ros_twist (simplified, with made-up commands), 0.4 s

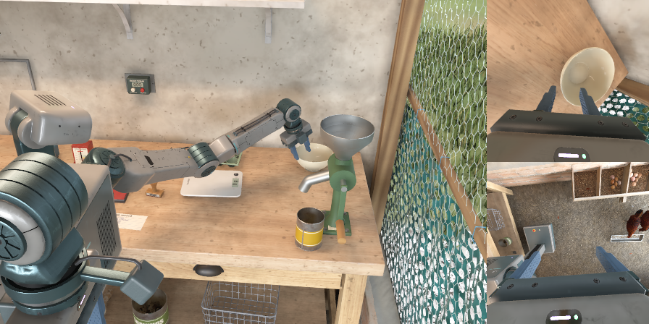R 352 -529 1455, 0 0 -100, 0 -100 0, 110. L 628 804 945, 29 21 -93, 76 55 36, 46. Camera 546 -823 1897, -7 85 -53, 100 9 0

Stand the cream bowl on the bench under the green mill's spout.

right_twist: {linear: {x: 0.001, y: 0.001, z: 0.000}, angular: {x: 0.00, y: 0.00, z: 0.00}}
right_gripper: {position: 0.110}
left_twist: {linear: {x: 0.005, y: 0.014, z: -0.065}, angular: {x: -0.02, y: 0.03, z: 0.00}}
left_gripper: {position: 0.046}
